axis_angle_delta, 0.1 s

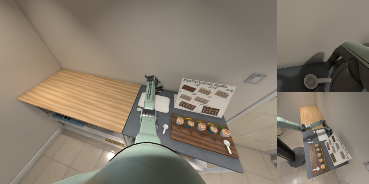R 859 21 61, 13 10 -99, 70 -71 2, 29, tips 22 23 129, 22 90 130, 8 53 89, -13 49 80. Base. Camera 107 21 787, 66 18 -73, 26 -96 0

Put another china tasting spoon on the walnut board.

position: 0.0 -0.2 -1.9; rotation: 0.26 -0.95 0.18 0.5; gripper: 2.9; thumb: 0.0 0.0 0.0; middle: 0.0 0.0 -0.1; ring: 0.0 0.0 0.0
base: 0.0 0.0 0.0
